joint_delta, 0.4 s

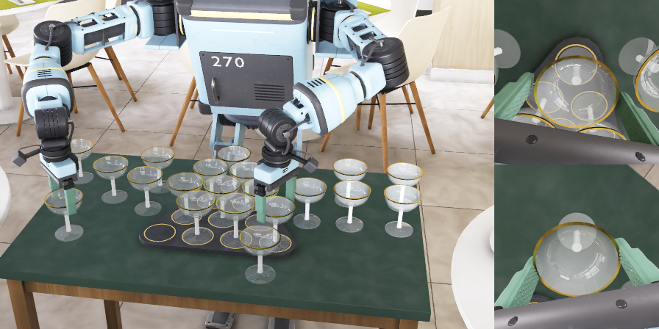R joints 115 46 -107 73 -86 73 -109, 591 -370 102, 0 -1 -100, -70 -71 0, 89. L joints 119 26 -109 84 94 -72 117, 562 146 115, 0 0 -100, 87 -50 0, 100. Torso joints 404. Base. Camera 1907 310 960, -87 -15 -48, -17 99 -1

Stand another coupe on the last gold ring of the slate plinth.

R525477510557495527614496 L543551504595506474539506
